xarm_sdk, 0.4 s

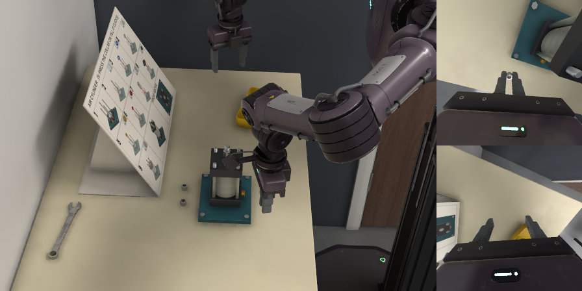R 448 -284 934, 0 0 -100, -91 -43 0, 70. L 349 229 912, 1 0 -100, 23 -97 1, 12. Base. Camera 424 1305 1995, 2 -76 -65, -100 -4 2
right.set_servo_cartesian([448.2, -283.7, 934.5, -179.9, 0.0, -64.8])
right.set_gripper_position(543)
left.set_servo_cartesian([349.3, 228.8, 912.5, 179.7, -0.3, 13.1])
left.set_gripper_position(93)
base.move(0.0, 0.0, 0.0)

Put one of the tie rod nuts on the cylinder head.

right.set_servo_cartesian([448.1, -284.0, 934.5, -179.9, 0.0, -64.8])
left.set_servo_cartesian([368.5, 215.6, 1001.1, 179.7, 0.2, 57.2])
left.set_gripper_position(2)
base.move(-0.2, -0.1, 0.0)
